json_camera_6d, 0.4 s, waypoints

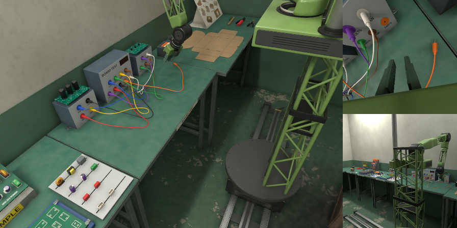R -35 -344 1486, -41 48 77, 72 -36 60, 23. Base. Camera 790, -5 -75 -65
{"arm": {"position": [-0.035, -0.344, 1.486], "rotation": [-0.566, -0.800, 0.202, 0.717, -0.356, 0.599], "gripper": 0.023}, "base": [0.000, 0.000, 0.000]}

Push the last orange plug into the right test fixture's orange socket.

{"arm": {"position": [0.038, -0.379, 1.562], "rotation": [-0.554, -0.806, 0.208, 0.789, -0.430, 0.438], "gripper": 0.023}, "base": [0.000, 0.000, 0.000]}
